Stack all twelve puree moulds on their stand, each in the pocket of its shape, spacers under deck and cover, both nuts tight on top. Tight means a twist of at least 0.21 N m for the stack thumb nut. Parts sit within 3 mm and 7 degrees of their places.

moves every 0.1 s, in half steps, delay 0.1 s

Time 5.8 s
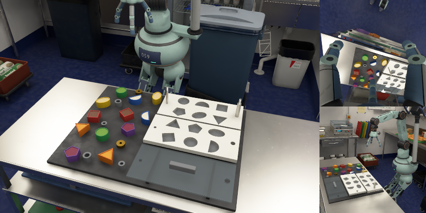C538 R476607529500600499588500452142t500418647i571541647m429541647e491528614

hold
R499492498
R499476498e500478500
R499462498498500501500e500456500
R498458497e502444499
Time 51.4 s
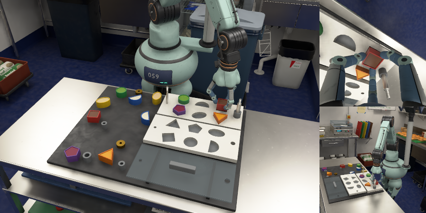C538 R563659463503600499596497471040t500474645i525514646m475514646e531537520

R500508500
R500508500
R500510500
R500512500
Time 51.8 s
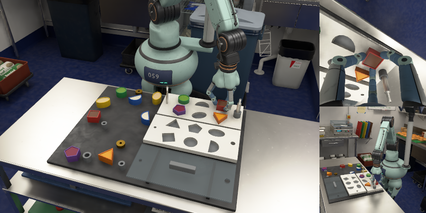C538 R563660463503600499596497471040t500474645i525514646m475514646e532537519

R500508500499500498500
hold
hold
R501500502500498500500t500504499i488497496m512497496
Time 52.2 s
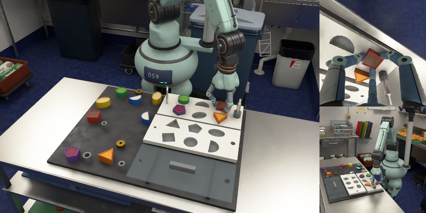C538 R563661463504600498596496471040t500474645i525514646m475514646e532538518

R501500502500496500500t500501500i496499499m504499499
R500498500500496500500t500499500i501500500m499500500
R500496500501496502500t500497500i503502500m498502500
R500486500500496500500t500495500i504503500m496503500
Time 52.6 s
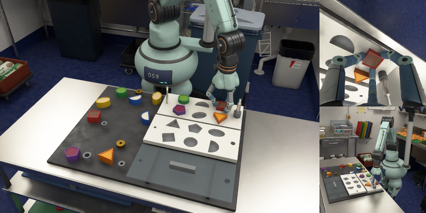C538 R563661463503600499596496474044t500472646i527515647m473515647e532538519

R497474500500496500500t500491501i506504500m494504500
R479466496
R455468491i503502500m497502500
R425476485t500498500
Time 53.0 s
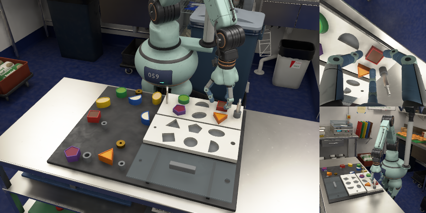C538 R559655462504600499597496476058t500464647i533518647m467518647e528534521

R401484480
R387494478501500502500t500499500
R380498476
R378502476
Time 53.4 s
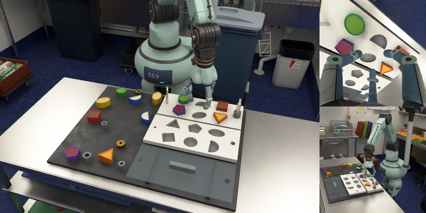C538 R535653457503600499597496476059t500463646i533519647m467519647e518533521

R378504476
R379506477500500503500
R379506477
R379506474
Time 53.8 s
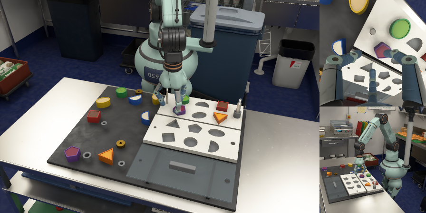C538 R508654452503600499597497476060t500463647i533519647m467519647e507534519

R379504474501500504500
R378504476
R380506476
R379508477
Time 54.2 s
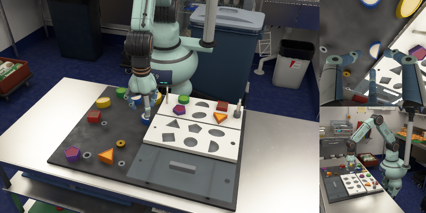C538 R482655447502600500597498476060t500463647i533519647m467519647e495539514

R380508476
R393508479
R408510482
R435512487500500503500
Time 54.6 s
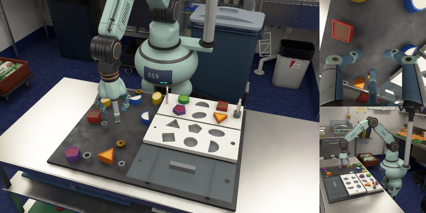C538 R456657442501600500597499476060t500463647i533519647m467519647e484546510

R458514492
R478510494
R490506497
hold
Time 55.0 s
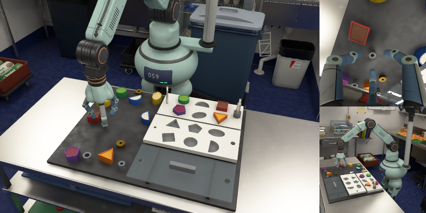C538 R452659441501600500597499476060t500463647i533519647m467519647e481549508

R499502498
hold
R500500500
R501502502t500506500i495497500m505497500
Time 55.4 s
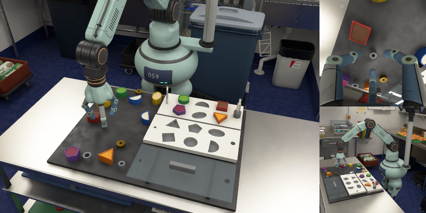C538 R452659441500600500597500476059t500463647i533519647m467519647e481549508

R500512500t500512500i489494500m511494500
R502524499t500512500
R502528499t500502499i496498499m504498499
R500524500t500506498i492495497m508495497
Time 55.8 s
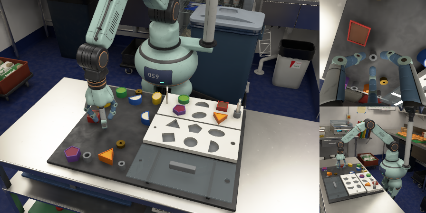C538 R452664441500600500597500476039t500473646i524513646m476514646e481551507

R500516500t500502499i497499499m503499499
R500510500t500507499i493496498m507496498
Rt500508497i490495496m510495496
Rt500497501i502501501m497501501
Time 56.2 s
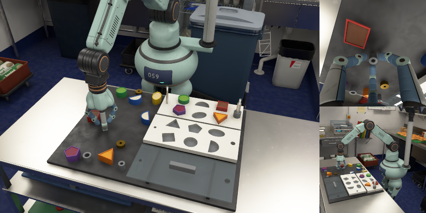C538 R452666441500600500597500476024t500480644i517510644m483510644e480552506

Rt500496502m496502503
Ri507504504m493504504
Rt500502501i499499502m501499502
Rt500504500m504498500
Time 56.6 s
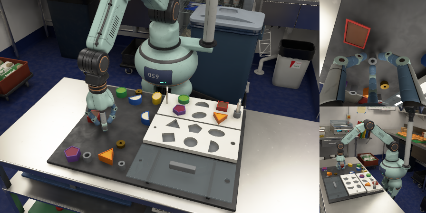C538 R452666441500600500597500476030t500477646i520511647m480511647e480552506

Rt500505500i495497500m505497500
Rt500505500i495497499m505497499
Ri495497500m505497500
Rt500504500i495497500m505497500
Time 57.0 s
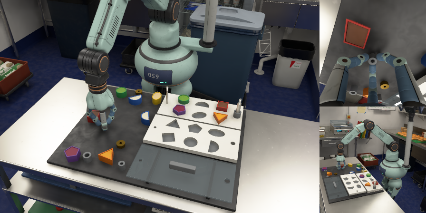C538 R452666441500600500597500476020t500482646i515509647m485508647e480552506

Ri499500500m504498500
Rt500503499i496498498m504498498
Rt500507496i491495494m509495494
Rt500510494i485492491m513492491
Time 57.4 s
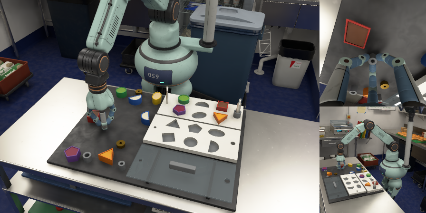C538 R452666441500600500597500476016t500483646i514508646m487508646e480552506

R501498502t500510495i486492492
R510484507m512493493
R525466513
R548452523
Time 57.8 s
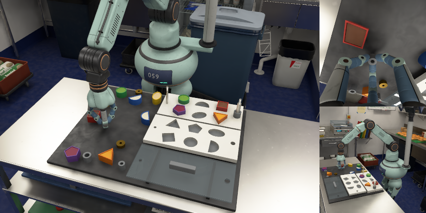C538 R455662442500600499597500476015t500483646i514507646m487507646e482549508

R567450534
R579450540
R584454544
R587458544502502499500
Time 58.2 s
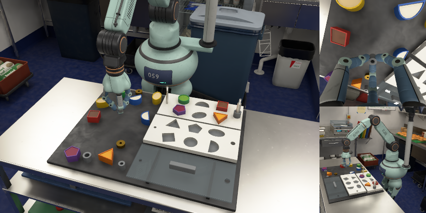C538 R473650452500600499597500476015t500483646i514507646m487507646e492537518

R590458544
R591460546
R588462546
R588462546
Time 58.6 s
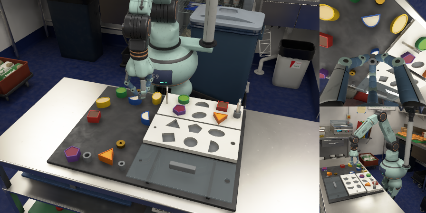C538 R490643461500600499597500475015t500483646i514507646m487507646e501527529

R586462542
R575466538
R562472531
R540484519502500499500
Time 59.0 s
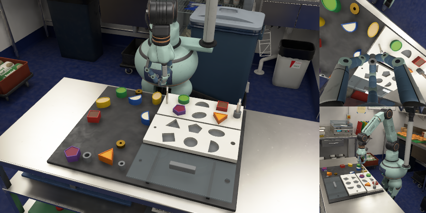C538 R508635470500600499597500475015t500483646i514507646m487507646e507522540

R523492510
R510496503
hold
hold
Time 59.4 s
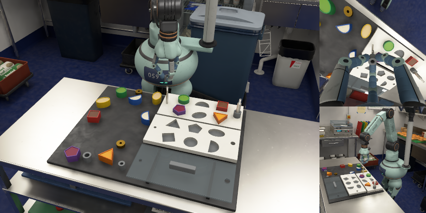C538 R510634471500600500597500475015t500483646i514507646m487507646e507521541

hold
hold
R502514499
R503526498
R503528498501500502500
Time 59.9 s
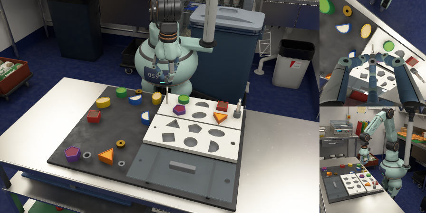C538 R510637470501600500597500475015t500483646i514507646m487507646e508522539

R502522499
R500514500
R498510501
R498510501
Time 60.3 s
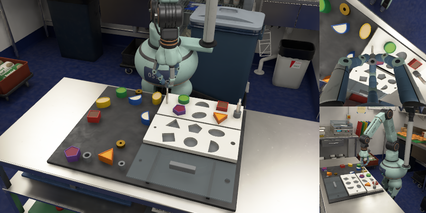C538 R510641470500600501597500475015t500483646i514507646m487507646e508523537

R500514500
R500518500
R500522500
R500532500
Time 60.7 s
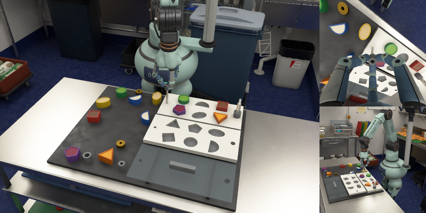C538 R510645470500600501597500475015t500483646i514507646m487507646e508524535

R500540500
R500546497
R500548500
R500542500
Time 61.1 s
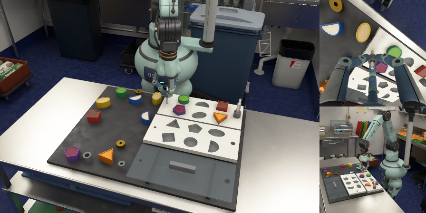C538 R510654470500600501597500475015t500483646i514507646m487507646e508528528

R500536500
R500526500m511493494
R502518499
hold
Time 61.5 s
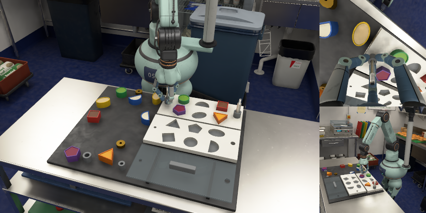C538 R510660470500600501597500475015t500483646i514507646m487507646e508530524

hold
hold
R500502500500498500500t500508497i490495495m508495496
R499500498500496500500t500503499i497498499m503498499
R499498498500496500500t500499500i501500500m499501500
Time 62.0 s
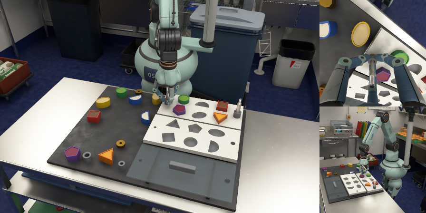C538 R510660470500600501597500477016t500483646i514507646m487507646e508530524

R500496500500496500500t500497500i503501500m497502500
R500486500500496500500t500495500i504502500m496502500
R500474500t500483500i514509500m485509500
R500456500t500486500
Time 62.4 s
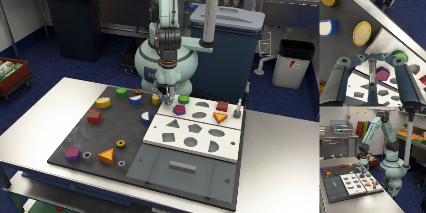C538 R510658470500600501598500479024t500479646i518509646m484509646e508529526

R498438501t500491500i510507500
R495418506i504503500
R490412513500502500500
R476426531
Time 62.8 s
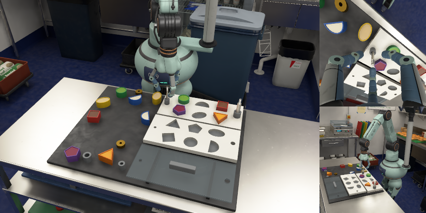C538 R510643471500600500598500479051t500467646i529517647m471517646e507523538

R463454546500502500500
R463512546502502499500
R472566536502504499500
R483590521
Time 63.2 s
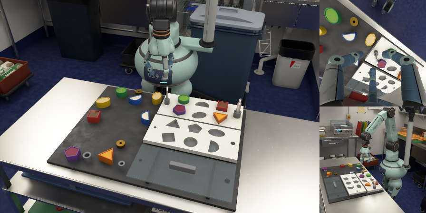C538 R503639480500600500597500477051t500467647i529517647m471517646e505520544

R492586509
R496566505
R500544503
R500526500
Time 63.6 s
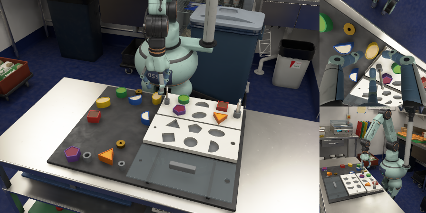C538 R501656482500600501597500476051t500467647i529517647m471517646e504525534

R500514500
hold
hold
hold
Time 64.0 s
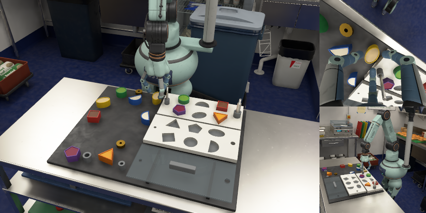C538 R501659482500600500597500476051t500467647i529517647m471517646e504525532

R502516499
R502530499498502501500
R500528500
R500518500500500500500
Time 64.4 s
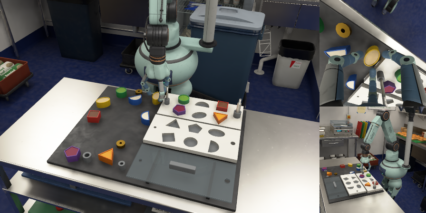C538 R501663482500600500597500475051t500467647i529517647m471517646e504527529

hold
hold
hold
Rt500505500i496498500m503498500
hold
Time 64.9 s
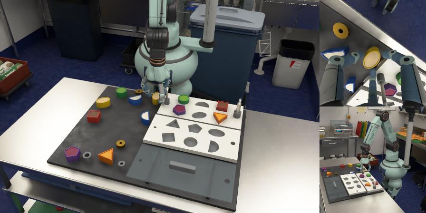C538 R501664482500600500597500476051t500467647i529517647m471517646e504528528

Rt500505500i496498500m504498500
Rt500505500i496497500m503498500
Rt500505500i496497500m503498500
Rt500499500i500499500m503498501
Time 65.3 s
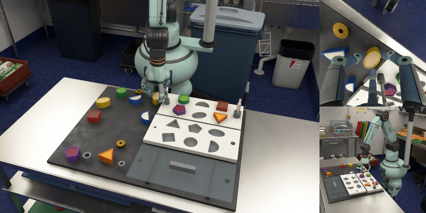C538 R501664482500600500597500476041t500473647i525514647m475514647e504528528

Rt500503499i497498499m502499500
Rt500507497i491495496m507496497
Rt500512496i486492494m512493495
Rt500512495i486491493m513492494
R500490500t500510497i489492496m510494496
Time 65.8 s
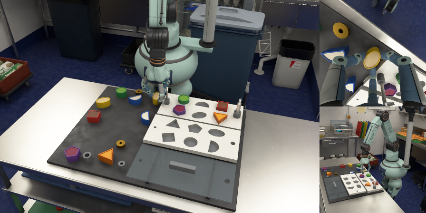C538 R501664482500600500597500476038t500474646i523514646m476514646e504528528

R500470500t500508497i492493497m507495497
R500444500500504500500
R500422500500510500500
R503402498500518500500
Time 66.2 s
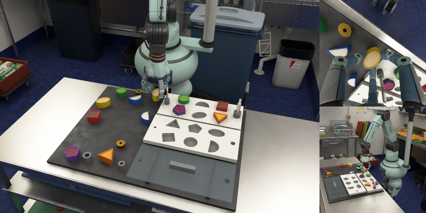C538 R501653482500600500596500472037t500473647i521513646m478515646e504523537

R510388493500526500500t500510497m507492497
R530400477500538500500t500509497i492495496m509493496
R557434453502550499500t500510496i490494495m510493495
R580474433502558499500
